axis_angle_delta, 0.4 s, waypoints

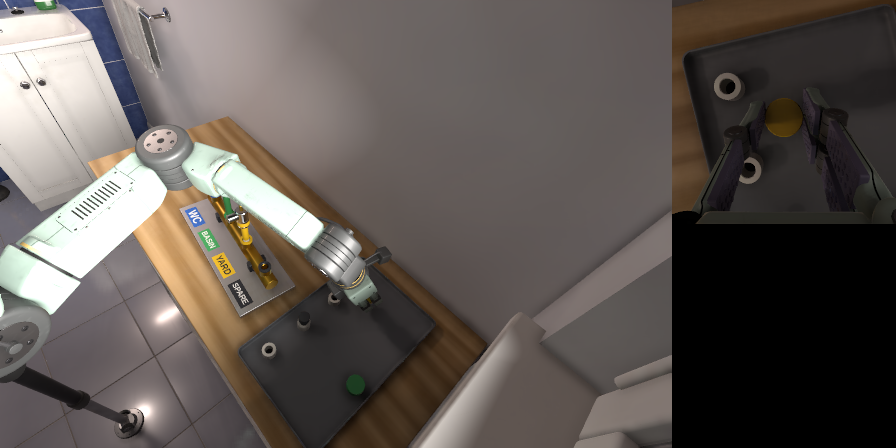R 781 -225 52, 43 -7 -90, -16 -99 0, 34. Base. Camera 460 -422 688, 46 47 -75, 78 -62 10

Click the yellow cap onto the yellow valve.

position: -6.3 9.0 10.3; rotation: -0.04 -0.04 1.00 5.3; gripper: 0.0
base: 0.0 0.0 0.0
